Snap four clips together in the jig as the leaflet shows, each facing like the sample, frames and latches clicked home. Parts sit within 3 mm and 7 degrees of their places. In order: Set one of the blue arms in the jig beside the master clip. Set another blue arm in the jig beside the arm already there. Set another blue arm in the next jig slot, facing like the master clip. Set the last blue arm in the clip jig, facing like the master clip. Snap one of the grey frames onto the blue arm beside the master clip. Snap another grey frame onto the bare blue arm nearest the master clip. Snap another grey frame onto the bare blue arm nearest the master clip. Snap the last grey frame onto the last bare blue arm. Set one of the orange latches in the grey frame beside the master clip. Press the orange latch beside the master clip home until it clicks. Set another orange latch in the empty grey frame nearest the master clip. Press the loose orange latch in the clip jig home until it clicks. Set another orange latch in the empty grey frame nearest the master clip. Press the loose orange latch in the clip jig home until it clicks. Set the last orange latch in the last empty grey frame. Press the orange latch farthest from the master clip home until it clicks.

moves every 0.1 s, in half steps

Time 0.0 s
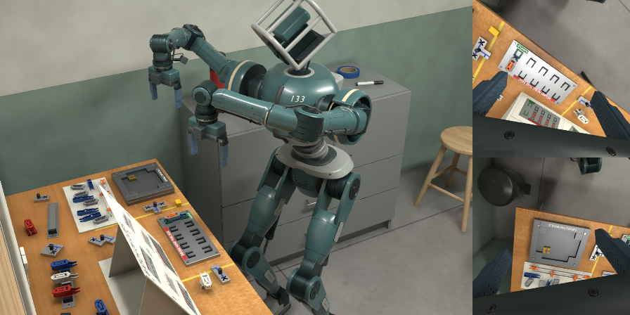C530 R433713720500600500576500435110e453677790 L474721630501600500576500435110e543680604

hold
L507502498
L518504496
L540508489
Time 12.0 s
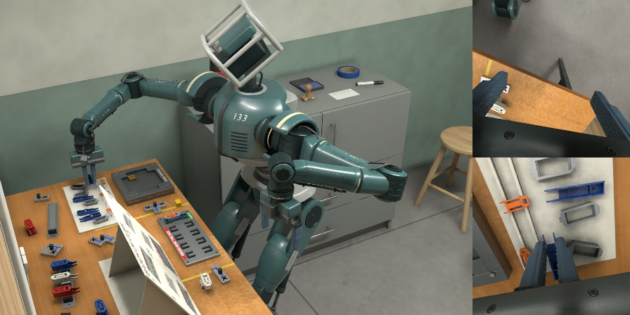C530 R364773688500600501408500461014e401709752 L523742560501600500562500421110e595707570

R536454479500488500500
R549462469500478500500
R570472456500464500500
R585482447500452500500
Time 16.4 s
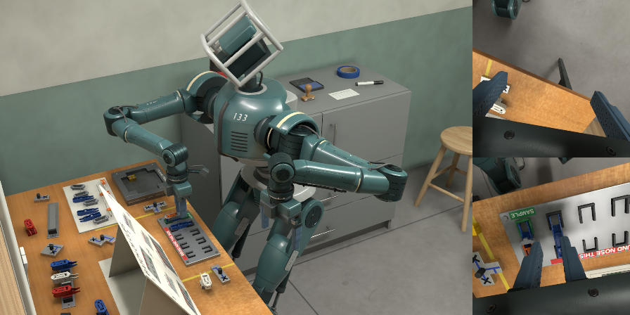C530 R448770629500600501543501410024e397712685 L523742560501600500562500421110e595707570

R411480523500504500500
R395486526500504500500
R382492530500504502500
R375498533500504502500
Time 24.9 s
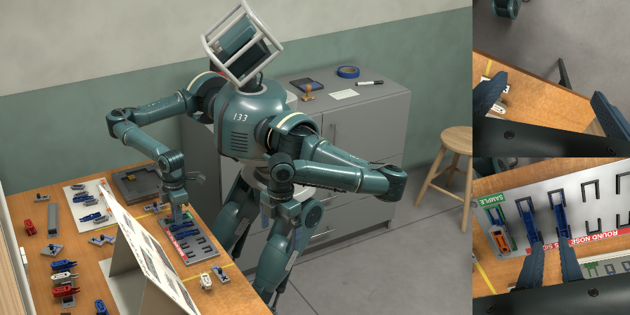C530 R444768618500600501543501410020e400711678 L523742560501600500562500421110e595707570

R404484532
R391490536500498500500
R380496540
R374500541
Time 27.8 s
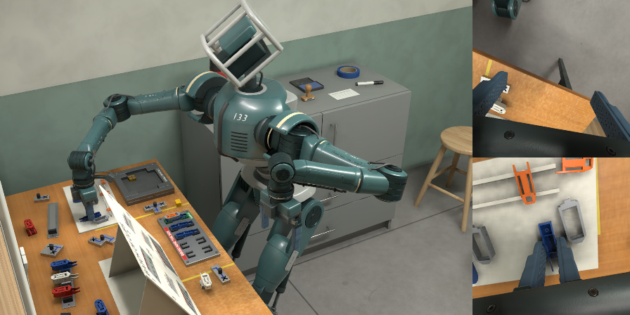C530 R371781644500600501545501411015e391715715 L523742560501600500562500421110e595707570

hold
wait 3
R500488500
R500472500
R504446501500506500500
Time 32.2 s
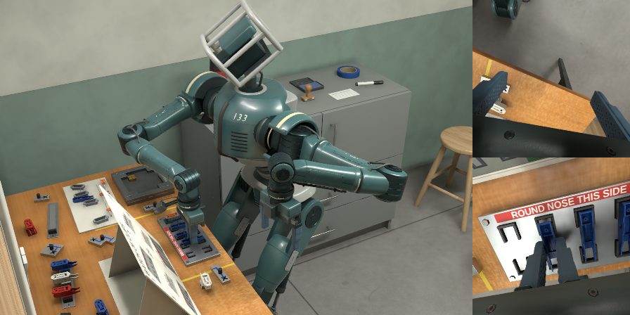C530 R458778604499600501456499590014e412719663 L523742560501600500562500421110e595707570

R500510500
hold
R500502500500500500510
hold
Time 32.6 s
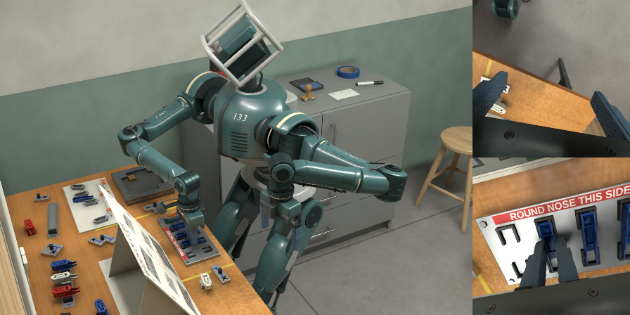C530 R458779604499600501457499590017e412720663 L523742560501600500562500421110e595707570

hold
hold
hold
hold
R500488500
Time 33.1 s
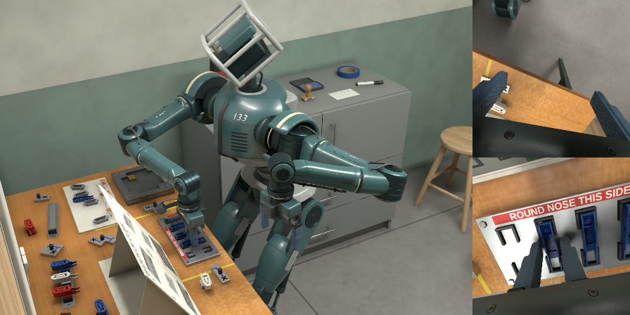C530 R458779604499600501457499590024e412720663 L523742560501600500562500421110e595707570

R498476502
R493462505
R484456512500500500493
R471458520
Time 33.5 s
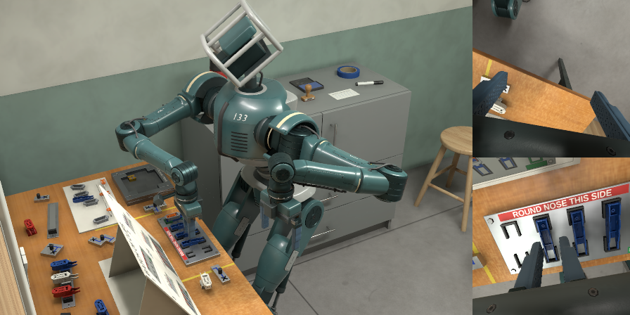C530 R456771606500600500456499590018e410716664 L523742560501600500562500421110e595707570

R457464530
R443472542500502500500
R429480550500504500500
R416490560
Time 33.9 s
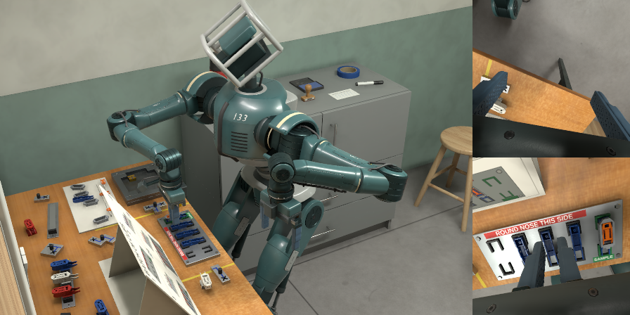C530 R442766616500600500458500591017e401713675 L523742560501600500562500421110e595707570

R407496566502504500500
R402498570502504500500
R398498571500504500500
R400500571500504500500
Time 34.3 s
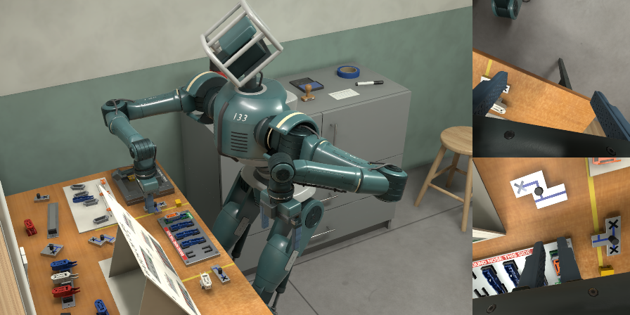C530 R421765631500600500461500592017e393712697 L523742560501600500562500421110e595707570

R399502573502506500500e484486605
R400502571e493490596
R400500569500504500500e500492593
R398500571500504500500
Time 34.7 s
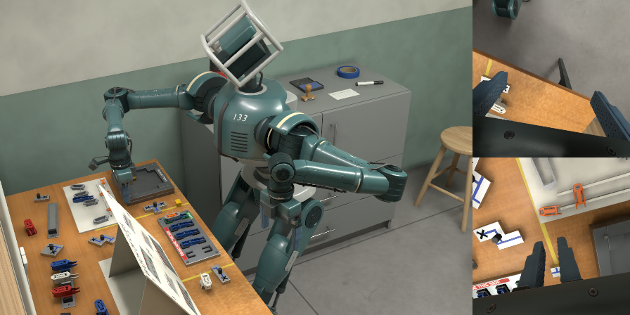C530 R399765647501600500464500593017e391710719 L523742560501600500562500421110e595707570

R398500573502504502500
R398502571502504502500
R400504571500506500500
R407510564
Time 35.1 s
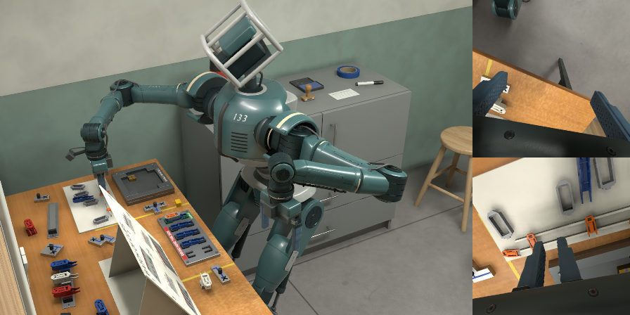C530 R378766663501600500467500595017e394710735 L523742560501600500562500421110e595707570

R416518558500502502500
R434526544502502502500
R454532533
R473532518
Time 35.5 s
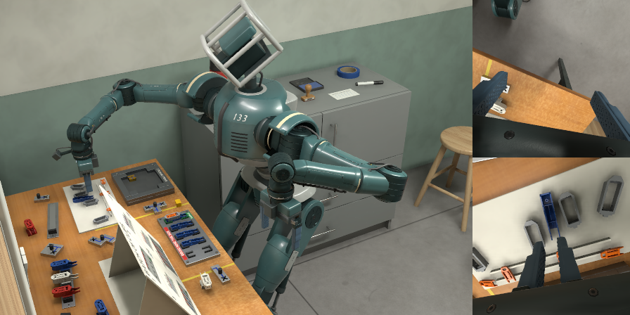C530 R365772673501600501468499595017e395711740 L523742560501600500562500421110e595707570

R489524508
R498514502
R500506500
R500502498
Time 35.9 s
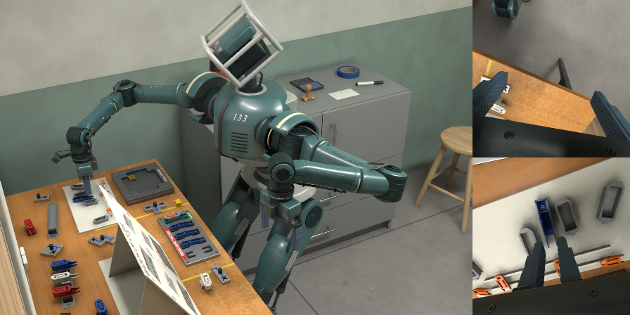C530 R364774673500600501468499595017e396712740 L523742560501600500562500421110e595707570

hold
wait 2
R500506500
R500514500
R500520502
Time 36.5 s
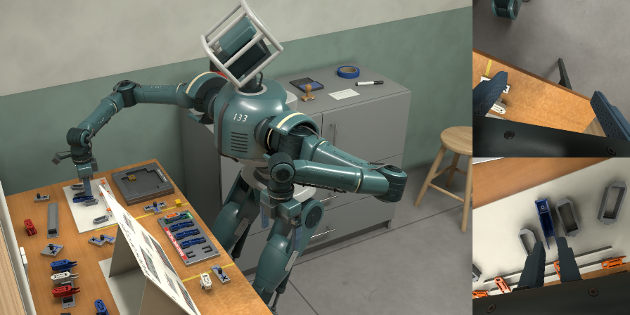C530 R364776673500600501468499595017e396713740 L523742560501600500562500421110e595707570

R500520502
R500518500
R500512498
R500506500
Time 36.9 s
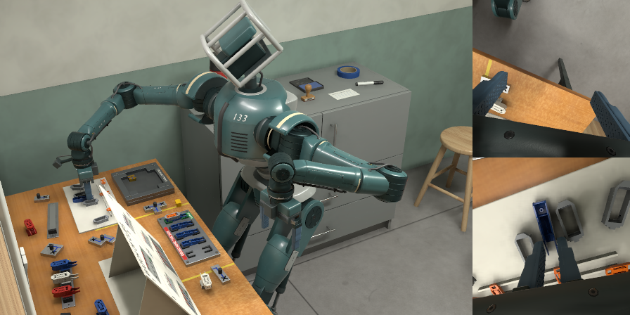C530 R364779673500600501468499595017e396714740 L523742560501600500562500421110e595707570

R500504500
hold
hold
R500500500500500500495
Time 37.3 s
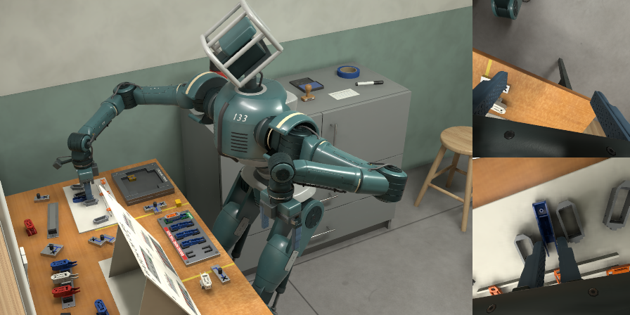C530 R364780673500600501468499595017e396714740 L523742560501600500562500421110e595707570

hold
hold
hold
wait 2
R500486500
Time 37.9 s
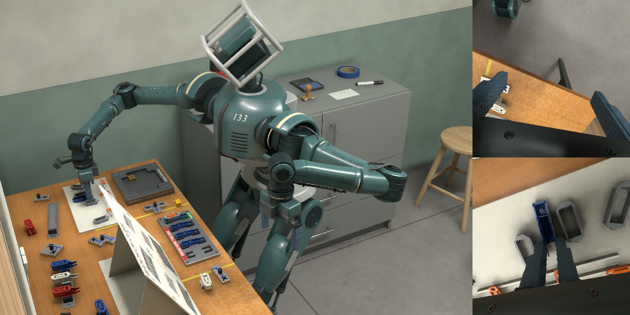C530 R364780673500600501468499595014e396714740 L523742560501600500562500421110e595707570

R502472498e500486502
R509458493e498480500
R518454487
R534456477
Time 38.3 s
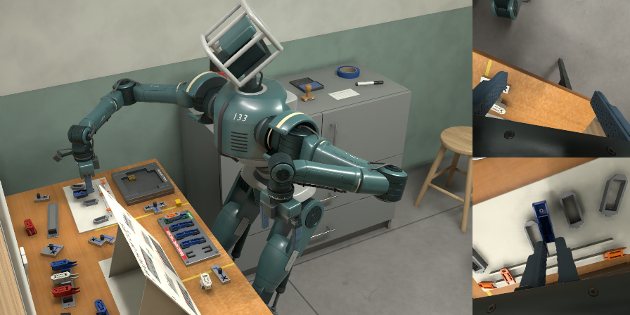C530 R367771671500600501468499595014e395711740 L523742560501600500562500421110e595707570

R550462465
R566472452500498500500
R578482443500496498500
R591490435500496498500
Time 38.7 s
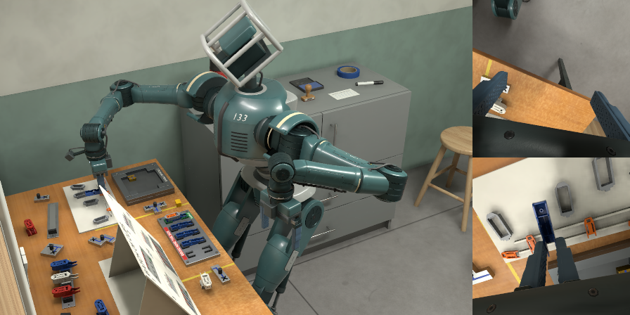C530 R382765660500600501467499594014e394710735 L523742560501600500562500421110e595707570

R600496429500496500500
R607498424500496500500e487500425
R605500423498496498500e491498414
R605500425498496498500
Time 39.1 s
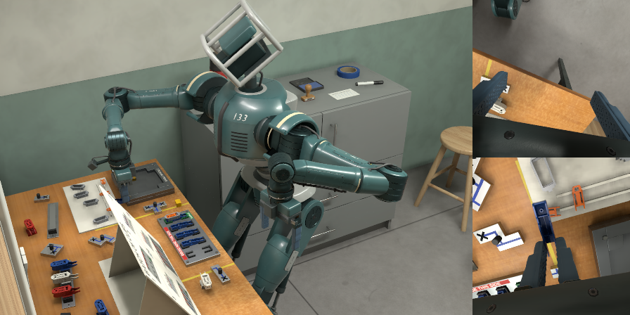C530 R404765643500600501464499593014e391710719 L523742561501600500562500421110e595707570

R609500426
R607498424500496500500
R607500422500496500500
R605500423498496500500
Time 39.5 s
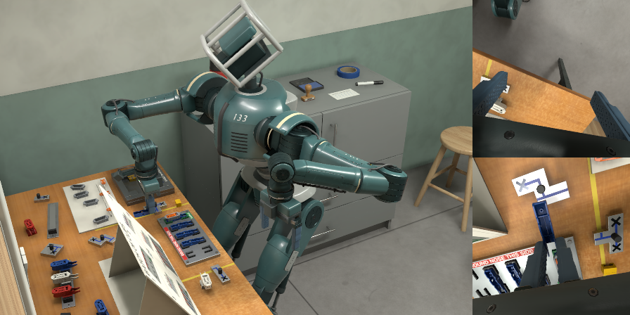C530 R427765626500600501461499592014e393711696 L523742560501600500562500421110e595707570

R605500425498496498500
R607500424498496498500
R605502423500496500500
R603504425500496500500
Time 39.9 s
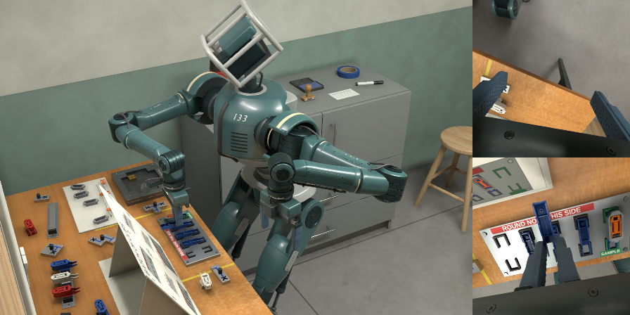C530 R450765609500600501459499591014e404712672 L523742560501600500562499421110e595707570

R601508427498496500500
R586516439
R566522452498498500500
R541524470
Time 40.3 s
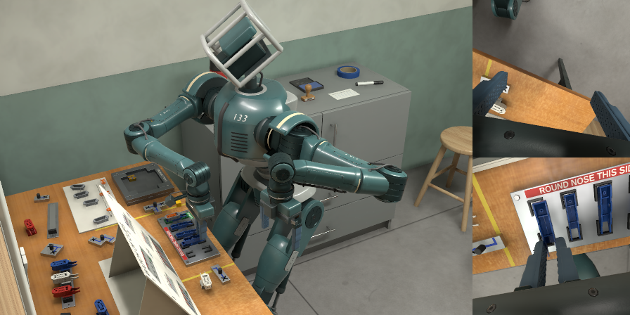C530 R467769597500600501457499590014e418714655 L523742560501600500562500421110e595707570

R518522487
R505516497
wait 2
R500500500
hold
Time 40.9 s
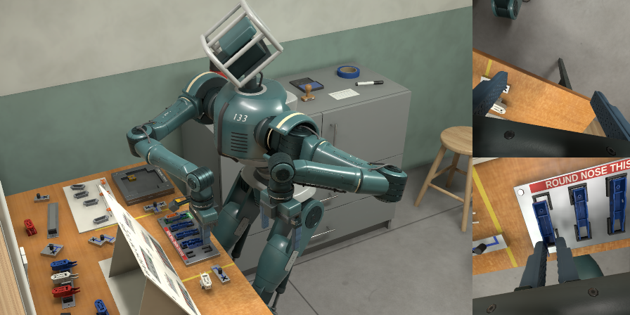C530 R468772596500600500457500590014e421716654 L523742560501600500562500421110e595707570

hold
R498504500
R498510500
R498518500
R498524498
